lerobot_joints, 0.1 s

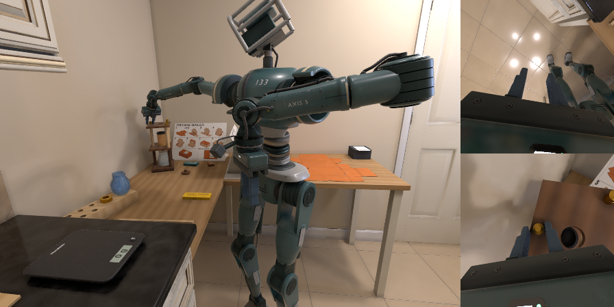R joints 34 102 -57 53 -98 54 55, 215 -889 324, -1 -59 -81, -100 1 0, 29. L joints 108 66 -114 123 92 -80 36, 371 273 271, -1 0 -100, -35 -94 0, 37. Torso joints 502. Base. Camera 727 672 536, -58 -77 -28, -79 61 -3
{"right_j1.pos": 34.3, "right_j2.pos": 102.2, "right_j3.pos": -57.5, "right_j4.pos": 53.3, "right_j5.pos": -97.5, "right_j6.pos": 54.3, "right_j7.pos": 55.0, "right_grip.pos": 26, "left_j1.pos": 107.6, "left_j2.pos": 65.7, "left_j3.pos": -114.0, "left_j4.pos": 123.2, "left_j5.pos": 91.9, "left_j6.pos": -80.0, "left_j7.pos": 35.6, "left_grip.pos": 34, "t1.pos": 502.4, "forward.pos": 0.0, "left.pos": 0.0, "turn_left.pos": 0.0}

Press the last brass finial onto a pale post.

{"right_j1.pos": 34.4, "right_j2.pos": 102.2, "right_j3.pos": -57.0, "right_j4.pos": 53.0, "right_j5.pos": -97.4, "right_j6.pos": 55.0, "right_j7.pos": 54.3, "right_grip.pos": 26, "left_j1.pos": 107.5, "left_j2.pos": 65.7, "left_j3.pos": -114.0, "left_j4.pos": 123.2, "left_j5.pos": 91.9, "left_j6.pos": -79.9, "left_j7.pos": 35.6, "left_grip.pos": 34, "t1.pos": 502.6, "forward.pos": 0.1, "left.pos": 0.2, "turn_left.pos": 0.0}
